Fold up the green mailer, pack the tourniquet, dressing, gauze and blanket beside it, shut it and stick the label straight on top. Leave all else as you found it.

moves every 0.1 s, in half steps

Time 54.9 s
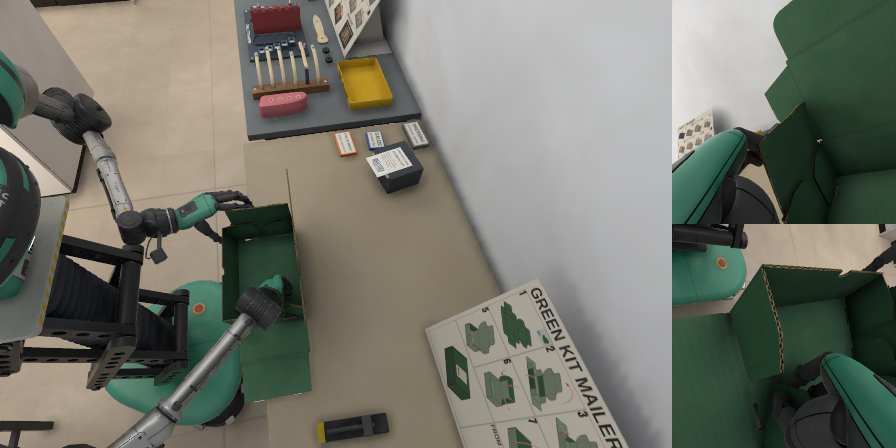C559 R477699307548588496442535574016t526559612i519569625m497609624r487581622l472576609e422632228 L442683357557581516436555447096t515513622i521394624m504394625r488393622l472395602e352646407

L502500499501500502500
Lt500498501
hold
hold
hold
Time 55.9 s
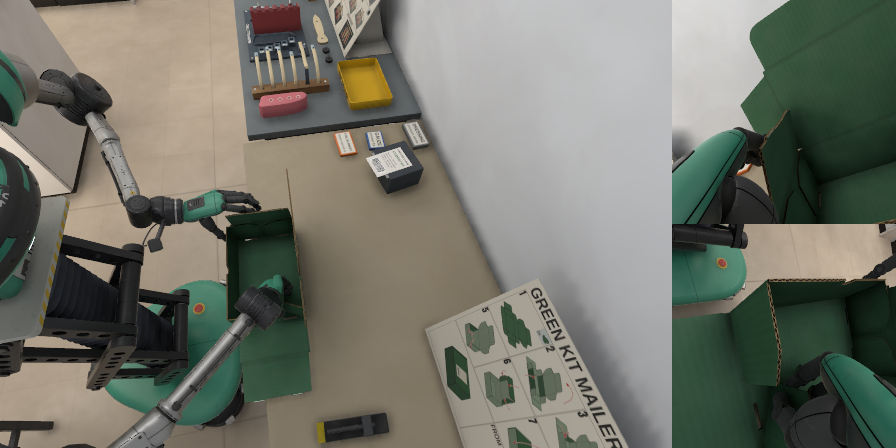C559 R477699307548588496442535574016t526559612i519569625m497609624r487581622l472576609e422632228 L446684356558581501423555467096t516513622i520399625m504394625r488393622l472395602e353639416

L522504490516534513500i501503501
L519510485522526518500t499497501i501504501
L515514483528518521500i502504501
L512516483532508523500t498496501
L513518484534500524500t498496501i502503501
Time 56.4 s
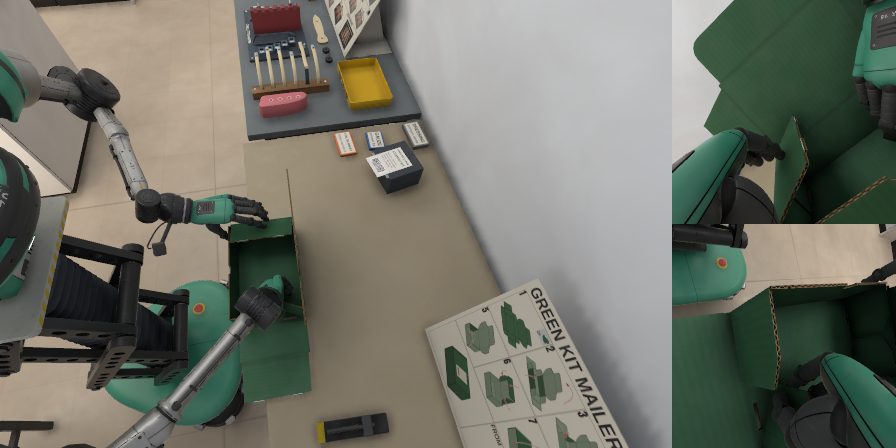C559 R477699307548588496442535574016t526559612i519569625m497609624r487581622l472576609e422632228 L449686353545589511412546491096t515512623i520403626m504394625r488393622l472395602e359637417

L512518486534496524500t499496500i502503501
L511520488534496524500i502502501
L511520491536496525500i502500500e547522457
L509520492536494525500t500497501i501499500e549520453
L509520492534492524500t500497501i501498499
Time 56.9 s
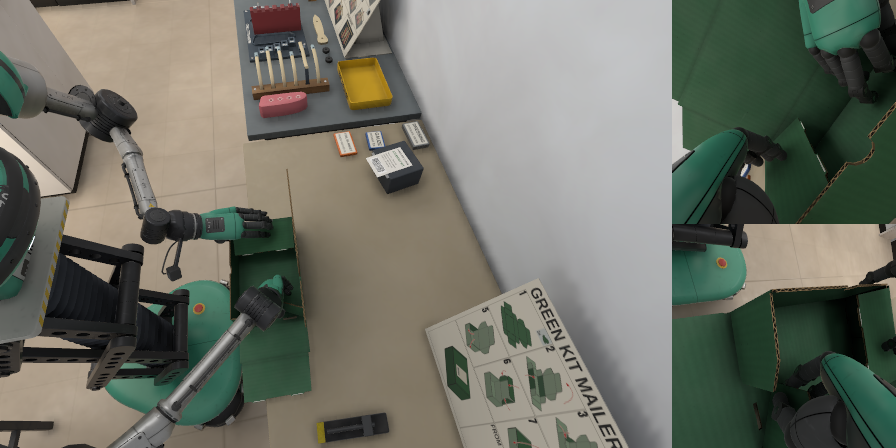C559 R477699307548588496442535574016t526559612i519569625m497609624r487581622l472576609e422632228 L450690352526588540404529499096t514510623i521403627m504394625r488393622l472395602e369643407

L508520494533490522500
L506520495535488521500t501497501
L503516495532488520500i500502501
L487508493512494524500
L472496491489504524500t502498501
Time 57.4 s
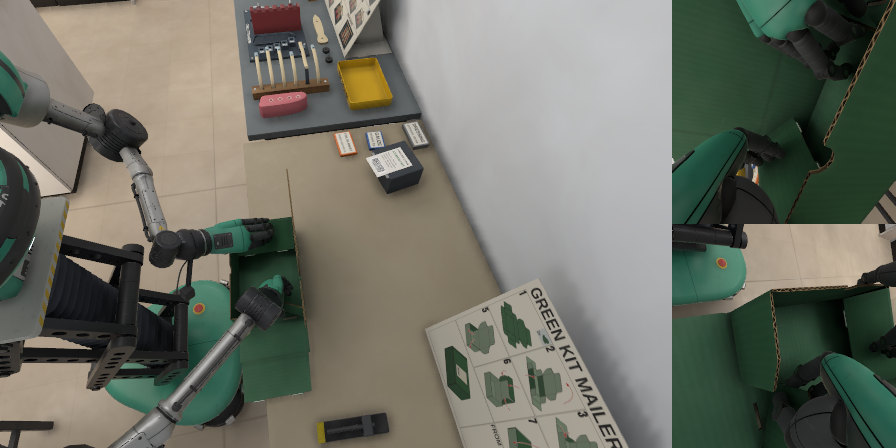C559 R477699307548588496442535574016t526559612i519569625m497609624r487581622l472576609e422632228 L449692351508581558401513497096t515508623i521400626m504393625r488393622l472395602e377647395

L469492499478514523500t501502500i501502500
L475494510479524519500t500504500
L483496517481530515500t499504499m501501500
L488498520483532514500e477464567
L492498522483532514500t500501500i499503501e480458565
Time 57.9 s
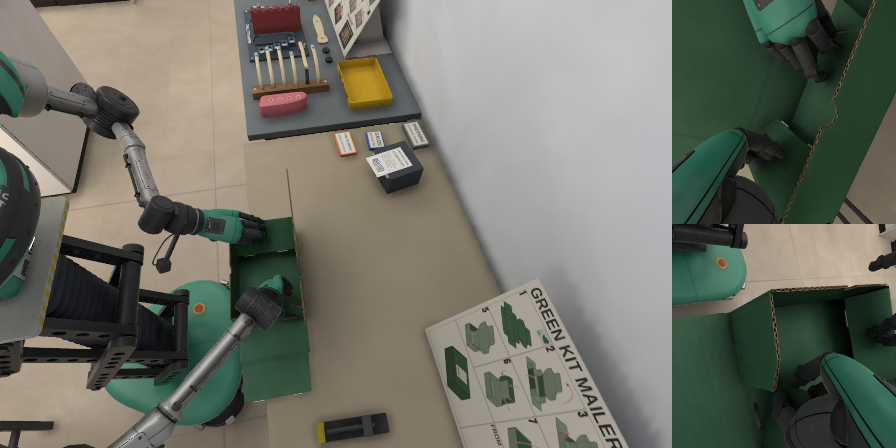C559 R477699307548588496442535574016t526559612i519569625m497609624r487581622l472576609e422632228 L444690352508590543401501516096t515512623i522401626m504391625r488393622l472395602e371642408

L495498522486534514500m501504501
L498500522486534511500i499504501
L499502521488532510500i499505501
L500502516492522506500m500504501
Lm500504501
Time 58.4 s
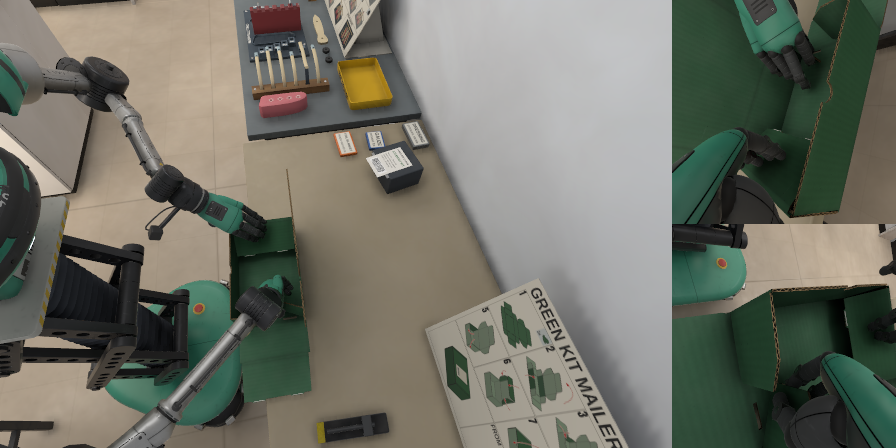C559 R477699307548588496442535574016t526559612i519569625m497609624r487581622l472576609e422632228 L443690356511595530410497543096t515512623i521403626m505393625r488393622l472395602e367632420

Li500504501
L501506502500498503500
Lm499503500
Li500502500m499503500
L501504504500502503500t500498501i500504501m499504500r500503500l500502501
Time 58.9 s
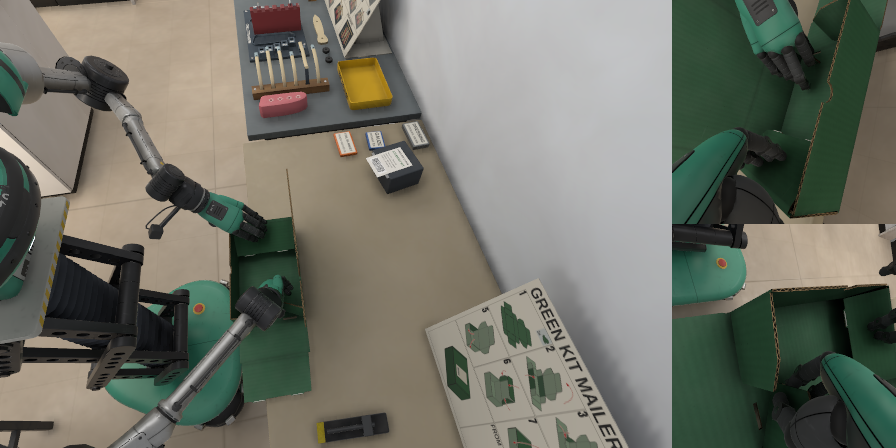C559 R477699307548588496442535574016t526559612i519569625m497609624r487581622l472576609e422632228 L444690356511595529410497543096t515512623i521404627m504394625r488393622l472395602e367632421

L505504509496512508500t500496501i500502499m500506500r500505500l500504502
L508502514490524513500t500495501i500501499r500505500
L512502518487530516500t500493501m500506501r500505500
L512504518485532517500i500503500m500506501r500505500
L515504516488534517500i500504500m500506501r500505500
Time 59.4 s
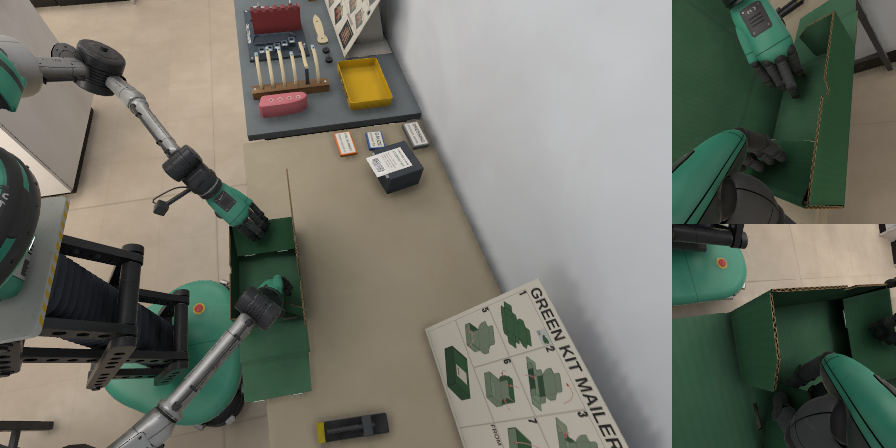C559 R477699307548588496442535574016t526559612i519569625m497609624r487581622l472576609e422632228 L446689359507598518423494563086t515504625i521407626m504400625r488402621l472399604e367625426

L517506515490534516500m500506500r500505500l500497498
L516508513491536515500i500503500m500505500r500506500
L516508513492536512500t500499499i500504500m500505500r500506500l500497499
L517508512493536511500t500497500m500506501r500506500
L519510511496536511500t500496500i500503500m500506501r499506501
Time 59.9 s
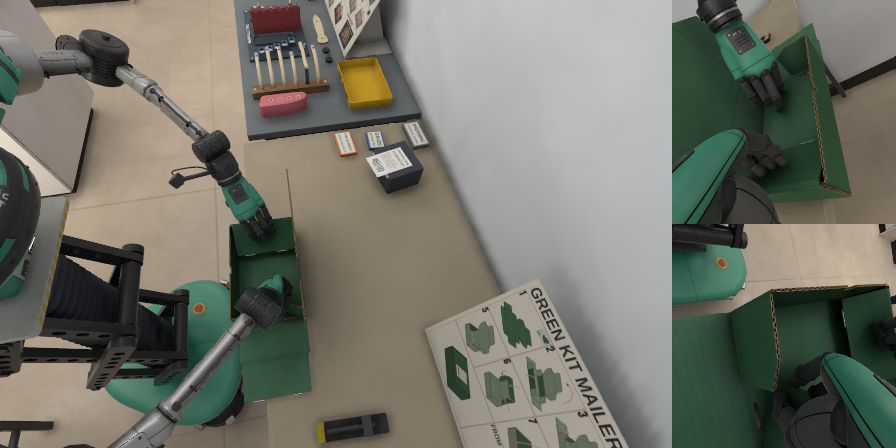C559 R477699307548588496442535574016t526559612i519569625m497609624r487581622l472576609e422632228 L450690361502600509447494585076t515501625i521412626m504407625r488410621l472395602e373620427

L518510509498538510500t500496500i500504500m500500501r499501501
L518510506496538508500m500499500
L519512505498538507500t500497500i500499500r500499500
L520516502498538507500t499497500
L527528496500528503500t499497500i500499500
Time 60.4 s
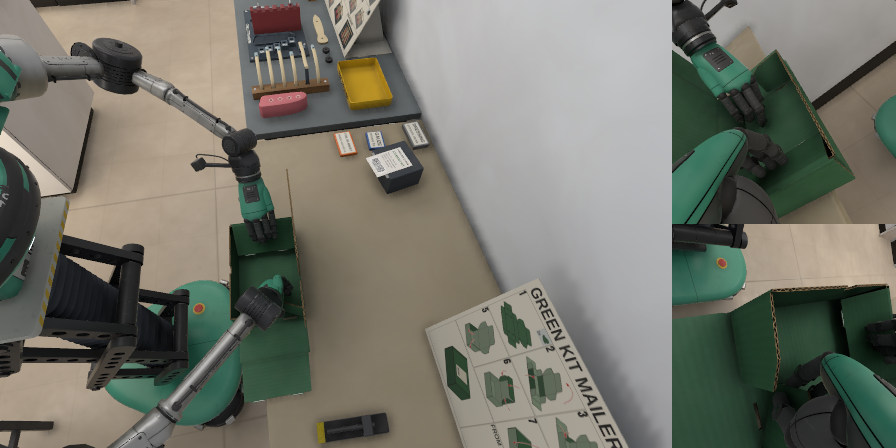C559 R477699307548588496442535574016t526559612i519569625m497609624r487581622l472576609e422632228 L454692362499600505478495597072t515496625i521411625m504407625r487410622l472396602e381621423

L532542489503518500500t500497500e539516466
L525550493507508497500t500497500i500501500e529514472
L516544500509504492500t500497500i500501500e513510484
L507528502t500497500i500501500
L503512497t500497500
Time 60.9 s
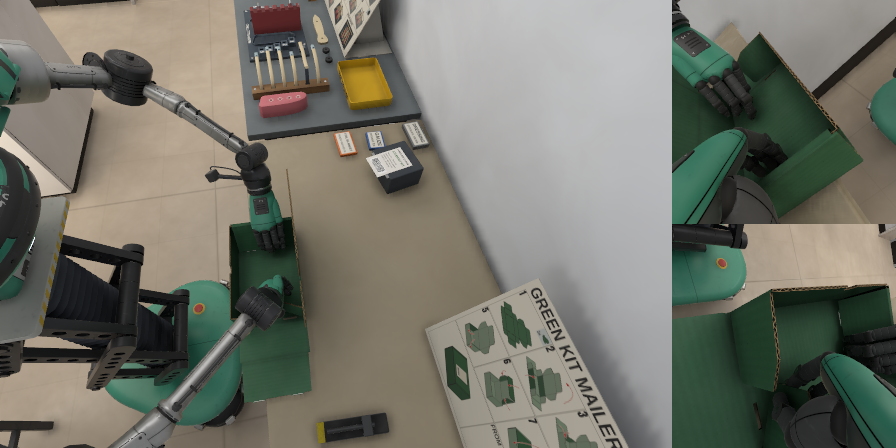C559 R477699307548588496442535574016t526559612i519569625m497609624r487581622l472576609e422632228 L459701361503600509483491598068t515491625i521410625m504407625r487410622l472396602e387624417

L502504496t500497500
L502502496
Lt500497500
hold
Lt500498500
Lt500498500
hold
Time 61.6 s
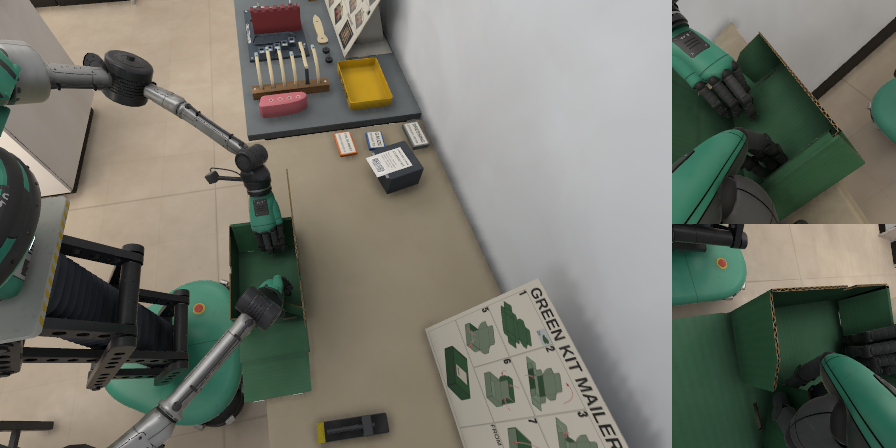C559 R477699307548588496442535574016t526559612i519569625m497609624r487581622l472576609e422632228 L459701360504599509483491598063t515486625i521410625m504407625r487410622l472396602e387625417

Lt500498500
hold
Lt500498500
hold
Lt500502500
Lt500496499i500505500m500502500r500501500
hold
Li500506500m500502500
Lt500497500i500506501m500503500
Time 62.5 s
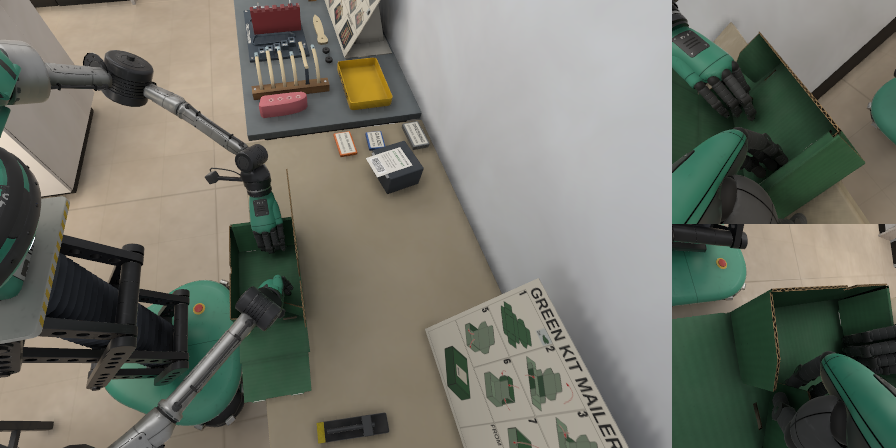C559 R477699307548588496442535574016t526559612i519569625m497609624r487581622l472576609e422632228 L459701360504599510483491598056t516481624i521412625m504408625r487410622l472396602e387625417

Lt500497500m500503500r500501500
Lt500497500i500506500
Lm500502500
Lt500498500i500505500m500502500
Lt500498500i500505500m500502500r500501500
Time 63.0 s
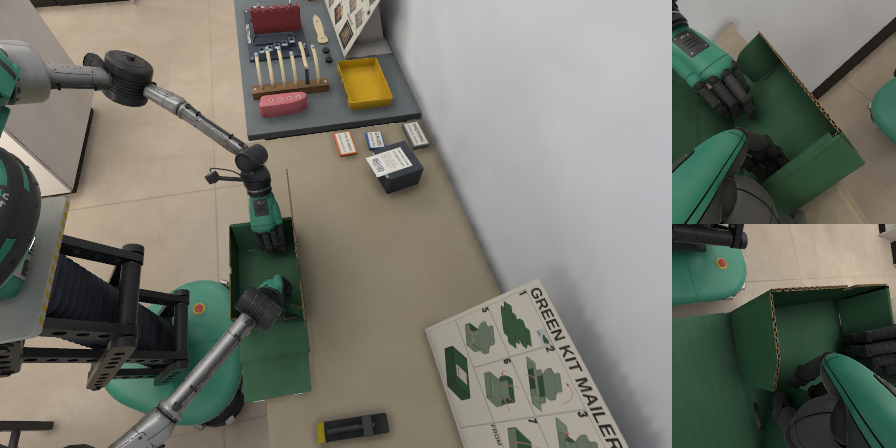C559 R477699307548588496442535574016t526559612i519569625m497609624r487581622l472576609e422632228 L459701360504599510483491598048t516478624i521416626m504413625r487411622l472396602e387625417

Lt500498500i500505500m500502500
Lt500498500i500505500
Li500505500m500502500r500501500
Lt500498500i500506500
Lm500502500
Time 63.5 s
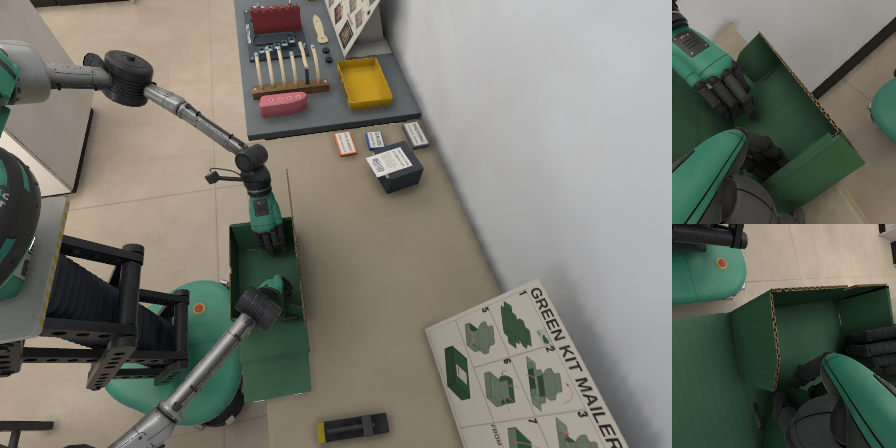C559 R477699307548588496442535574016t526559612i519569625m497609624r487581622l472576609e422632228 L459701360504599510483491598043t516475624i521418626m504415625r488413622l472396602e387625417

Lt500498499r500501500
Lt500498499i500505499m500502499
hold
Lm500501500r500501500
Lt499499500i500504500
Lm500501500
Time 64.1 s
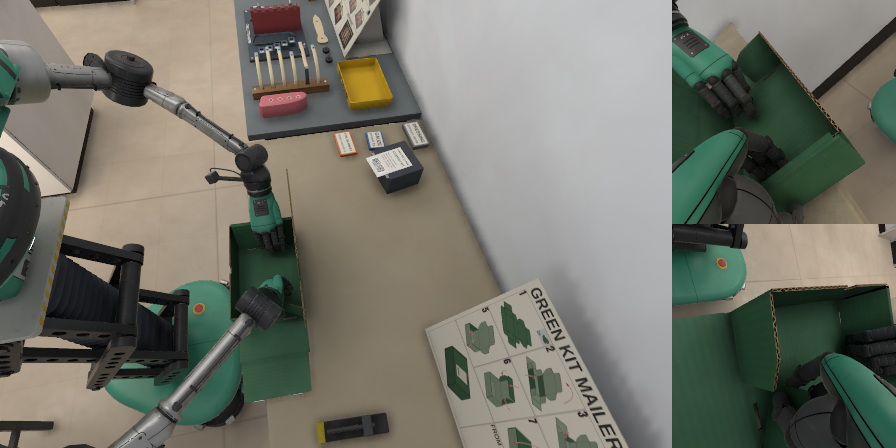C559 R477699307548588496442535574016t526559612i519569625m497609624r487581622l472576609e422632228 L459701360504599510483491598039t516473623i521421625m504417625r488414622l472396602e387625417

Lm500501500r500501500
Lt500499500i499504500m500501500
hold
Li500504500m500501500r500501500
hold
L503502503497500500500t500499500i500504499
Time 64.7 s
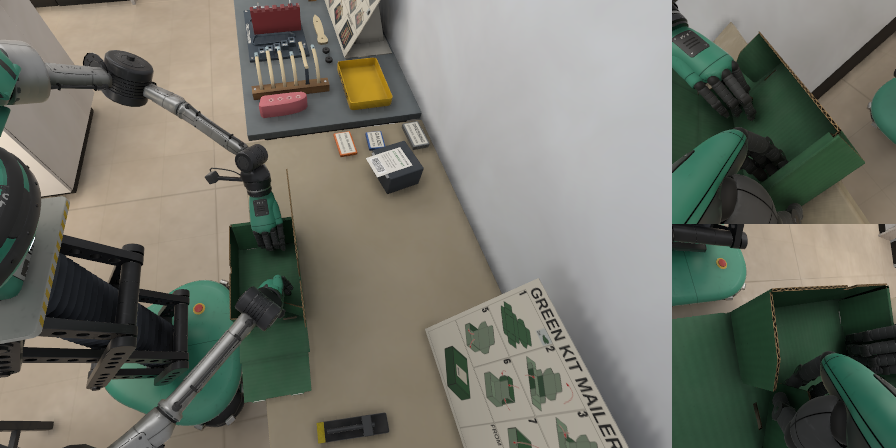C559 R477699307548588496442535574016t526559612i519569625m497609624r487581622l472576609e422632228 L459701360504599510483491598036t515472623i521422626m504419625r488415622l472396602e387625417

L502504509489500496500r500501500
L500506516479500494500
L499506518475500494500t500499500i500504500
L501506517477500493500m500501500r500501500
L500504510486500496500t500498500i500505500
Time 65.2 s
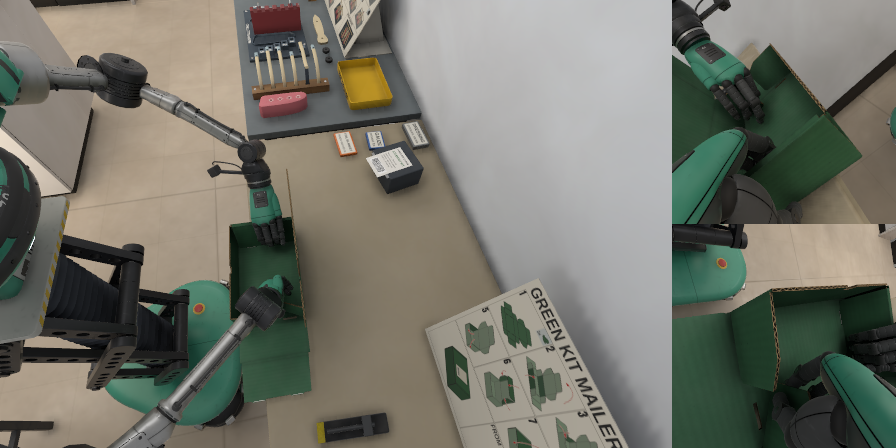C559 R477699307548588496442535574016t526559612i519569625m497609624r487581622l472576609e422632228 L459702362509599492483509598035t516470623i521421625m504420625r488416622l472396602e382627418

Lt500497499i499506499m500502500r500501500
Lt500496499i499508499r500501500
L503502503t500496499i500509499m500502500r500502500
Lt500496499i500509499
Lt500495499i500510499m500502500r500502500
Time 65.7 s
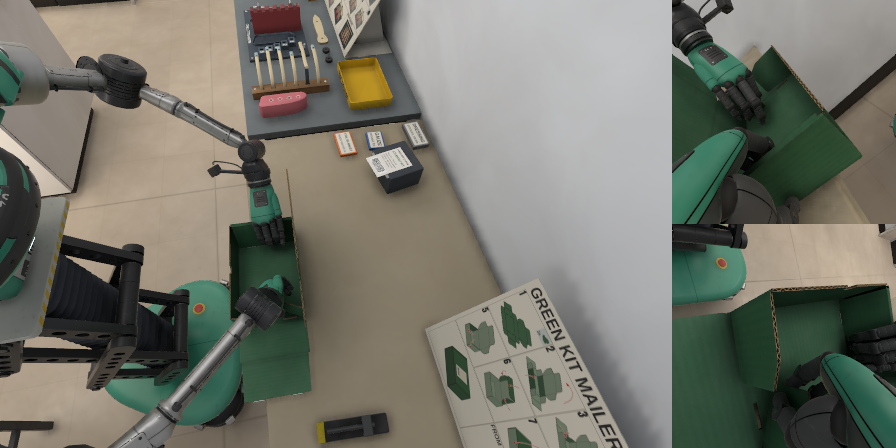C559 R477699307548588496442535574016t526559612i519569625m497610624r487581622l472576609e422632228 L459702362509599491483510598028t516465622i521422625m504421625r488418622l472396602e381628418

Lt501495499i499510499m500503500r500502500
L499502506498500501500t501495499i499511499r500502500
L499502508494500499500t501494498i499512498m500504499r500502500l500501500
L499502511490500498500t501493498i500513498m500504499r500503500
L500502513489500499500t501492498i500514498m500505499
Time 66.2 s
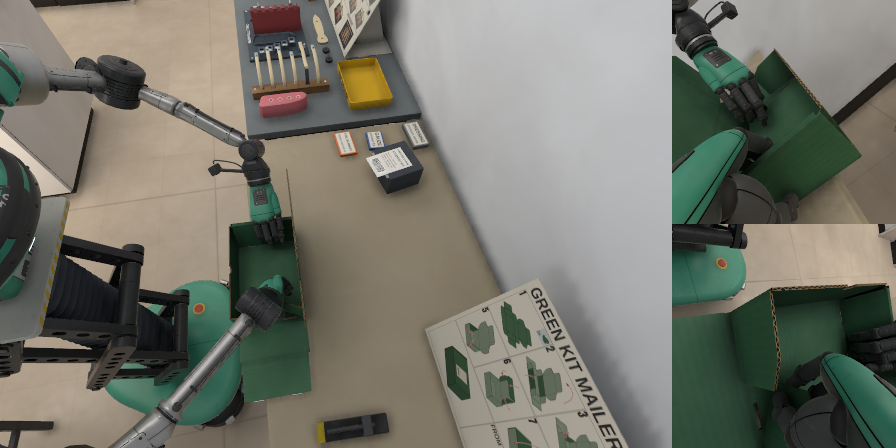C559 R477699307548588497442535574016t526559612i519569625m497610624r487581622l472576609e422632228 L459702362510599487484515598023t516461621i521423626m504423625r488422622l472397602e380628418

L500502513489500499500t501492497i500515497r500503499
Lt501492497i499516497m500506499r500503499l501517507
L500500510t501491496i499518496m500507498
Lt501490496
Lt501489496i499519496m500507498r500503500l500505501
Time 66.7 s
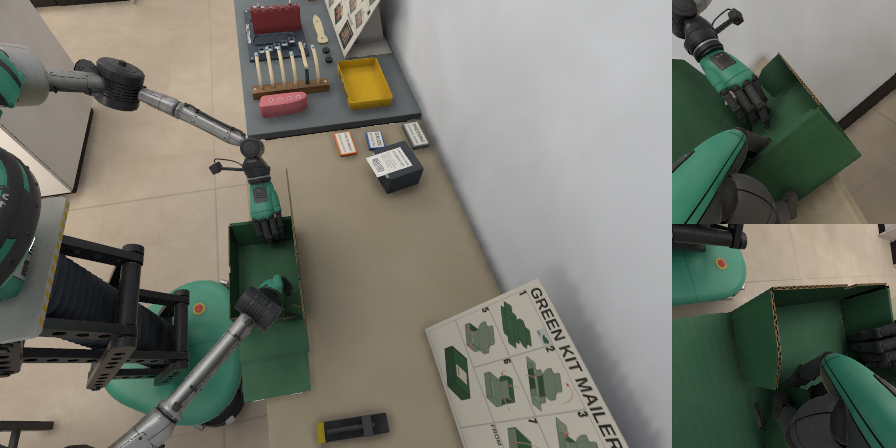C559 R477699308548588497442535574016t526559612i519570625m497610624r487581622l472576609e422632228 L458702363510598483484519597021t516460621i521424626m504423625r488423621l473413609e379629417

Lt501489495m500507498
Lt502488495i499519496r500503500
Lt502487494i499519495m500508498r500503500l500501500
Lt502486494i499519495r500503500l500502500
Lt502485493i500519495r500504500
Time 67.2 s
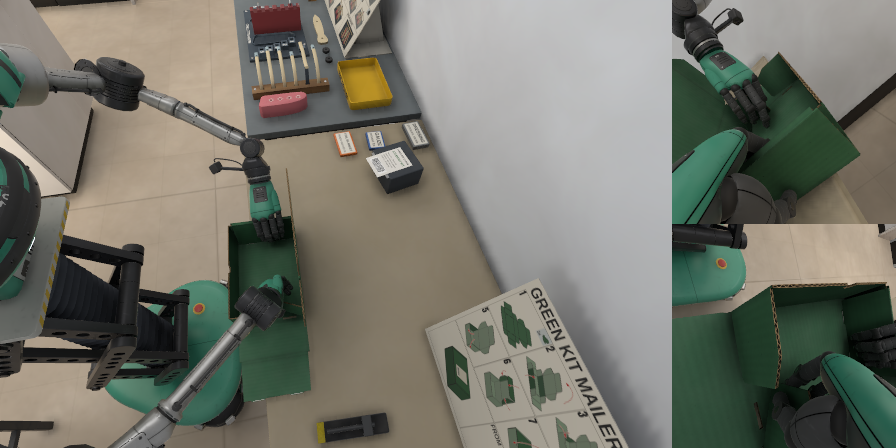C559 R477699308548588497442535574016t526559612i519570625m497610624r487581622l472576609e422632228 L458702363510598483484519597016t516458620i521427625m504427624r488426621l473417609e379629418

Lt502484493i500519496m501507499l500502500
Lt502483492i499519495r500504499
Lt502482492i499520495m500507499r500504499l500502500
Lt502481491i499520494m500507498
Lt503480490m500507498l500502500
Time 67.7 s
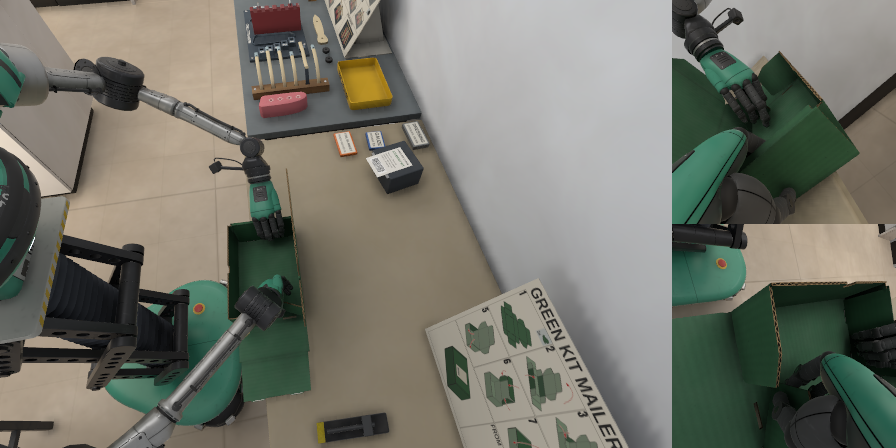C559 R477699308548588496442535574016t526559612i519569625m497610624r487581622l472576609e422632228 L458702364510598483484519597009t516455620i521432625m504430624r488430621l472419609e379629418

Li499519494r500503500l500502500
L503498500
Lt502482491m500504499r500503500l500502500
Lt502481490
Lr500503500l500502500
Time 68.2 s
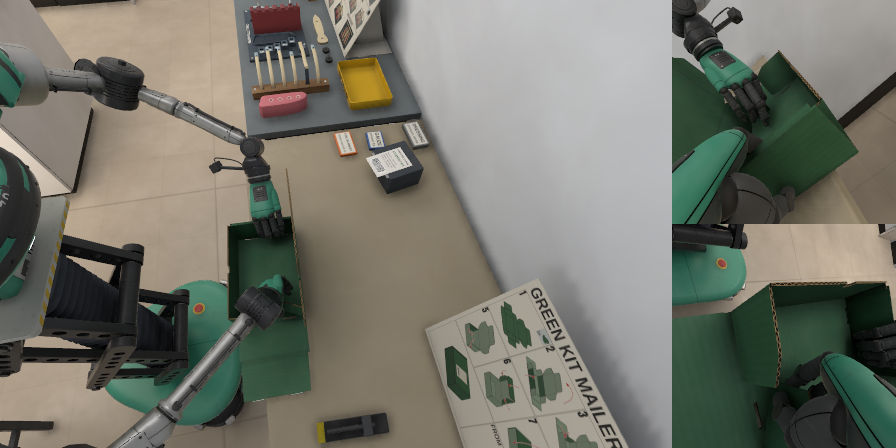C559 R477699308548588496442535574016t526559612i519569625m497610624r487581622l472576609e422632228 L458702364510598483484518597004t516454620i520436624m504434623r488433621l472422609e379629418

Lt503480490m500503500r500503500l500502500
hold
Lr500503499
Li500516495m500504499r500504499l500501500
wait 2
Lt502479489l500502500
hold
Lt501485493i499510497m500502499r500502499l500501500
L503500497t500497499i500502500m500501500r500501500l500499500
L503500495t500501500i500499500m500499500r500499500l500498500
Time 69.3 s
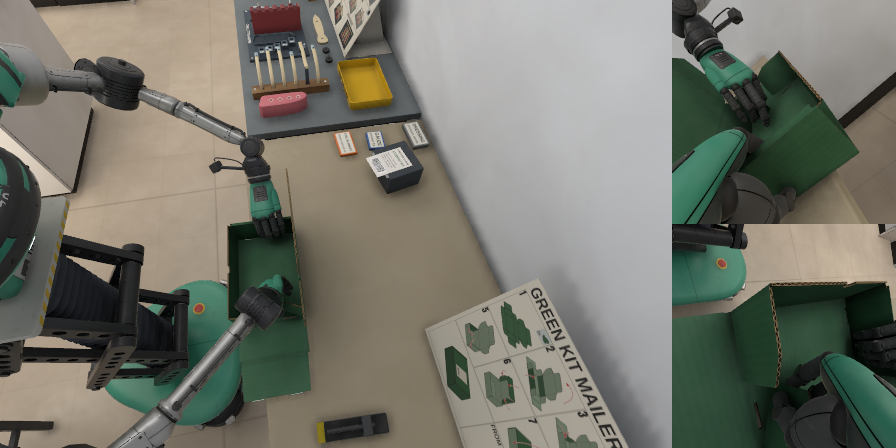C559 R477699308548588496442535574016t526559612i519569625m497610624r487581622l472576609e422632228 L458702364510598483484518597004t516455621i521436625m504435624r487434621l472425609e379629418

L502500493t500501500i500499500m500498500r500498500l500497500
L499490493503500503500t500501500i500498500m500497500r500497500l500497500
L494458492513500510500t500500499i500497500m500497500r500497500l500496500
L488430492525502516500t499510500i500493500m500493500r500494500l500494500
L490426490534502516500t499516501m500495501r500496500l500496500
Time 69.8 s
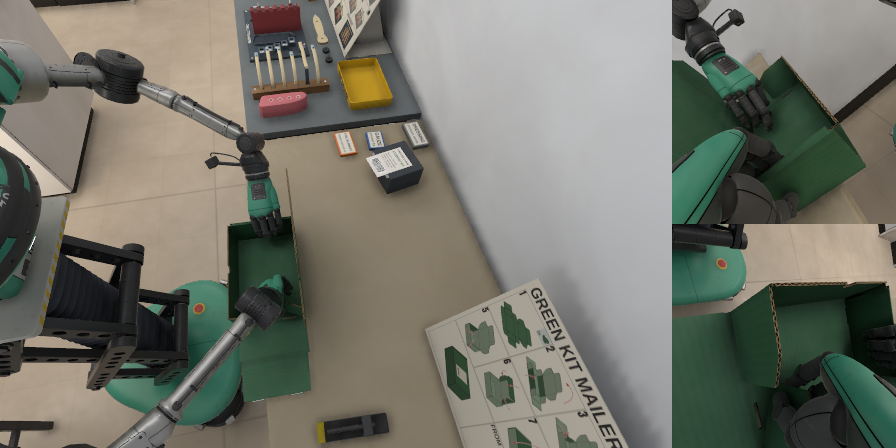C559 R477699308548588496442535574016t526559612i519569625m497610624r487581622l472576609e422632228 L457694363505600491483509598016t516462622i521431625m504430624r487430621l472419609e381625420

L494440492537502514500t499517502i500498500m500498501r500499500l501500500e534454511
L496452498537500511500t500510502m500502501l500503500
L495458507538500508500m500502500l500504500
L493458513538500508500l500504500
L491466515533500506500l500504500
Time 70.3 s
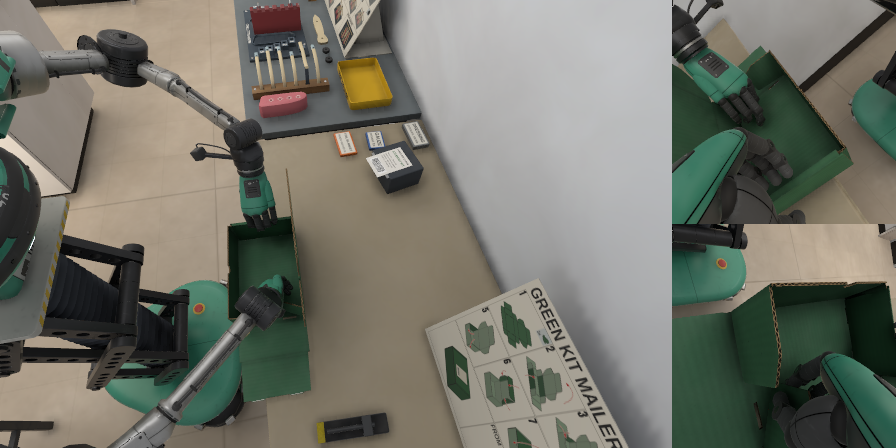C559 R477699308548588496442535574016t526559612i519569625m497610624r487581622l472576609e422632228 L455681365496597524484476596034t515478624i521429625m504429625r487428621l472421609e388615422

L495490509521500504500l500504500
L498520504l500503500
L502538499
L503542495
L502530493i500498501
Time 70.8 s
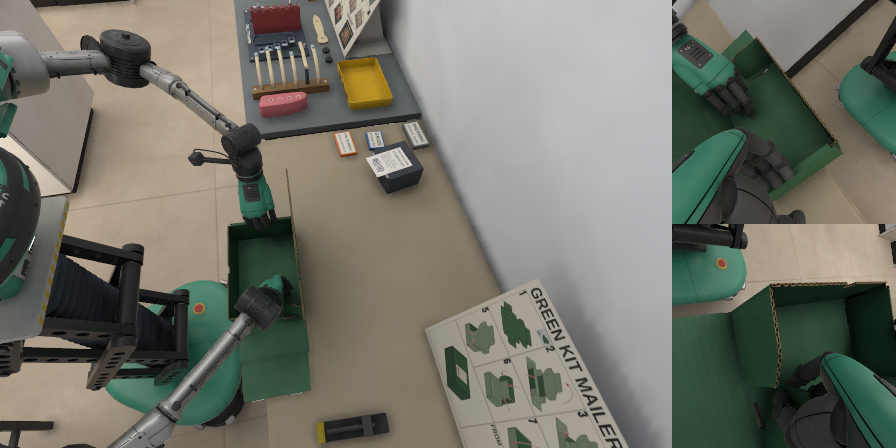C559 R477699308548588496442535574016t526559612i519569625m497610624r487581622l472576609e422632228 L454683365495594532485467593029t515478624i521435623m504433623r487429621l472426609e390615420

L502526496i500493502m500495502
Li500490503m499492504r500497501
Li500487503m499489504r500499500
Li500484504m499487505
Li500482504m499485505
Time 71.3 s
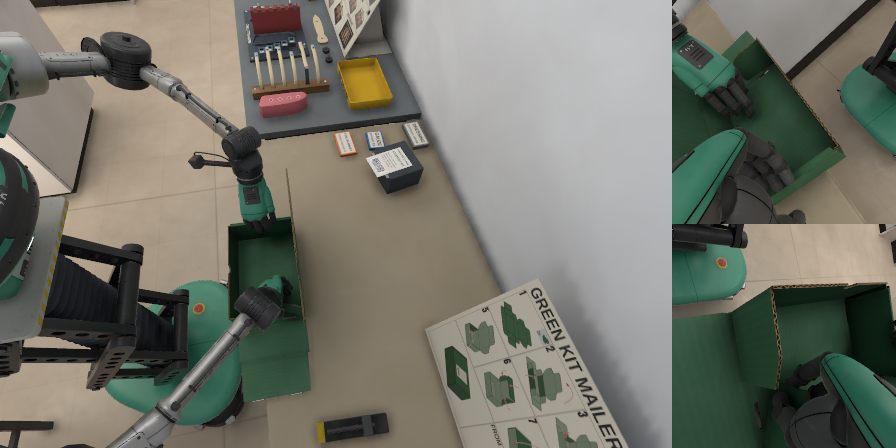C559 R477699307548588496442535574016t526559612i519569625m497610624r487581622l472576609e422632228 L454684364495595532484468593025t515478624i521438623m504437622r487428621l472426609e391616420

Li500480504m499483505
Li500478504m499482505
Rt497508494i501492498m503501500 L501518504i499477504m499481505
Rt499502499i500498500m501500500 L501500504i499476503m499481505
R498518491t500499500i500501500m501500500r500501500l500501500 L502484499i499475503m499482505
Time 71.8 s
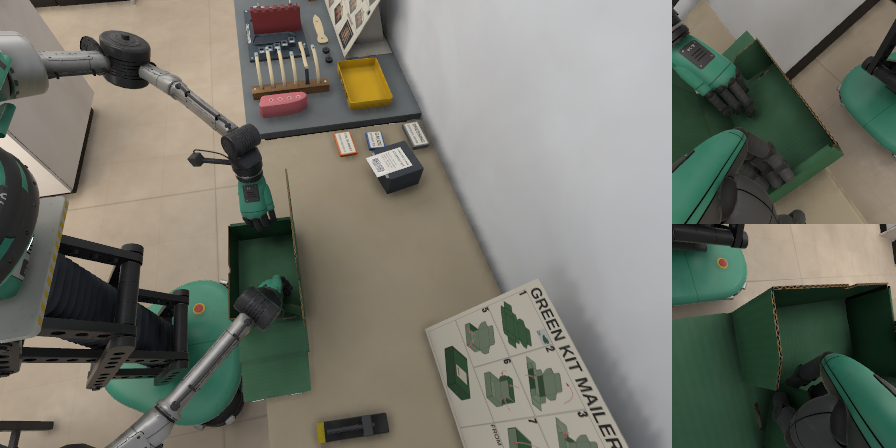C559 R477699307548588496442535574016t526559612i519569625m496610624r487581622l472576609e422632228 L454683366495594532485467593032t515478624i521432625m504429625r487428621l472426609e390615420

R498508491t500499500i500502500m501500500r500502500l500502500 L509476482i500477501m500485504
R500496490t499498500i500503500m502501501r500503500l500503500 L515478465i501497499m500498500
R500486490t499497501i500503500r500503500l500503500 L525488436i501513499m501510497
R499474493496504501500t496483507i501510500m504498501r500506500l500507500 L528510421i500515499m501512497e551510449
R497462497503516507500t492461511i502518500m505497501r500511500l500512499 L525538429i500510499
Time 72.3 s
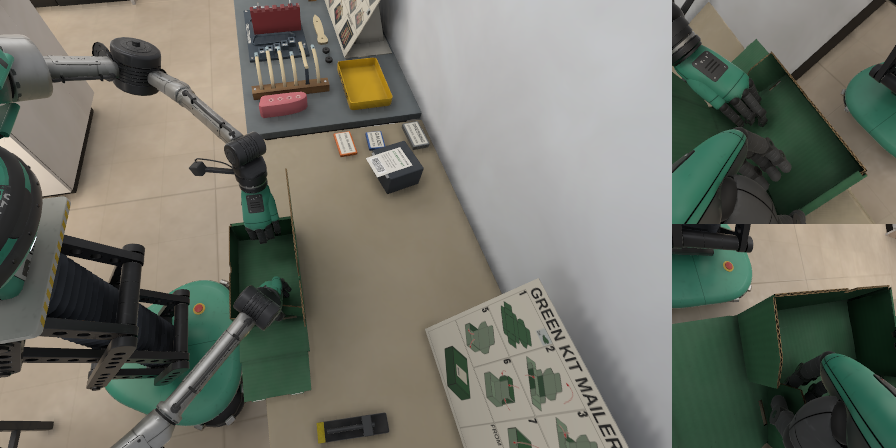C559 R477698305548588493442537572022t526555613i519574625m497610624r487584622l472580609e423631227 L458679356495594533485467593041t515478624i521422626m504423627r487428621l472426609e398616414

R496452498510528512500t492452510i502520500m505497501r500515500l500515497 L516560453m500504499
R495452497513534516500t493457506i501516501m504498501r500517500l500514495 L507582477
R492454496513534516500t496470500i500515499m503499500r500510500l500512494 L502588493
R491458495513534516500t498482498m502499500r500506499 L498578501
R489462493511536514500t499490498i500505499 L498558507
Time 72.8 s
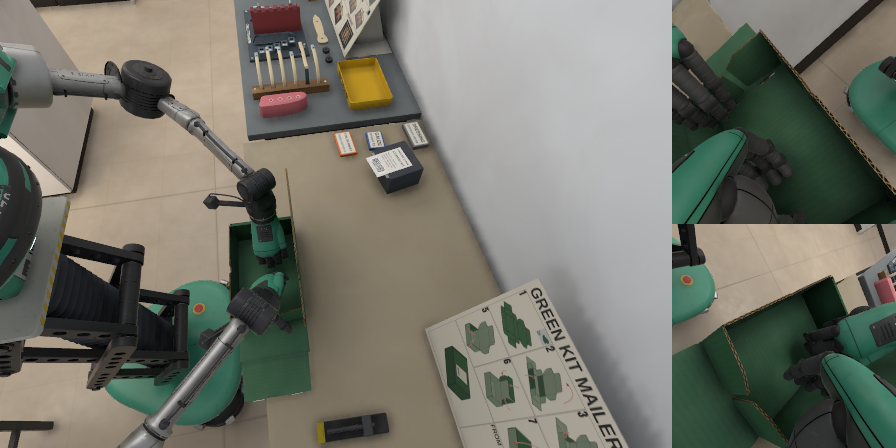C559 R474685304534594491461523589096t516493624i520604625m504607625r487605622l473600605e421629222 L461698348494594533485466593034t515478624i521428625m504429625r487428621l472426609e400623405

R491470492510536512500r500502500 L498540514506500498500
R490478490510536512500l499504498 L501526520510500500500
R488488489507538512500 L498520520
R490492488506538511500 L498518517506500501500
R489498483504538512500 Li500495502m500498501
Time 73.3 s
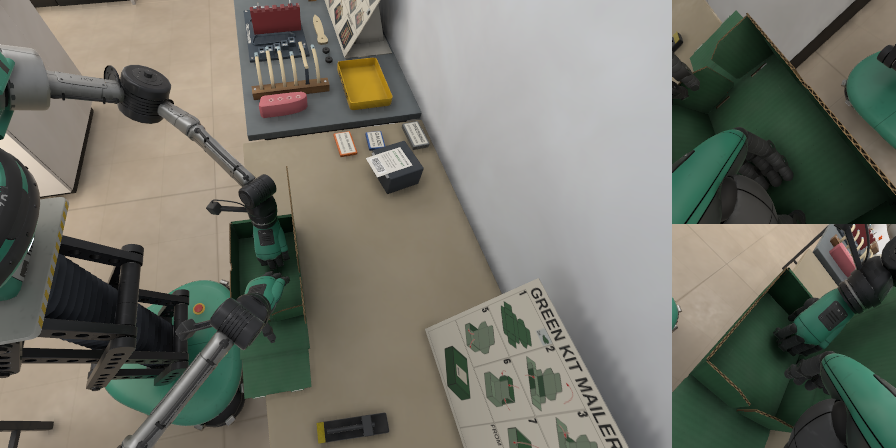C559 R471680301520597490490513599096t515488623i521605624m504607625r487607622l472604602e417628216 L461702349495593536485464592030t515478624i521434624m504431624r487428621l472426609e400625404

R488498479504538512500 L497516513i500493502m500497502
R487498472503538513500 Li500491502m500496502
R486498467502538512500 Li500491502
R487500464502538512500e478480466 Li500490503m499495502
R485498463502538512500 Li500489503
